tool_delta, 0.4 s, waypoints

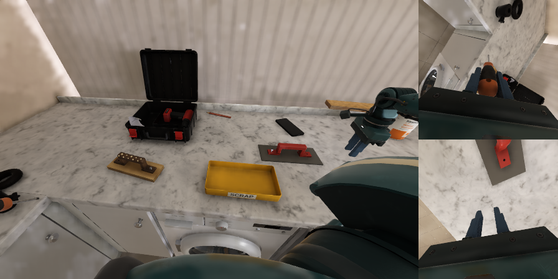R 538 396 416, 0 100 1, 26 -1 96, 26. L -424 274 132, -30 77 57, -27 -64 72, 32. Base. Head -28 39. Camera 521, 0 64 77, 100 0 0

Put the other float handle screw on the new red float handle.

R611467502500500548500 L500500500500500500468 B500500500
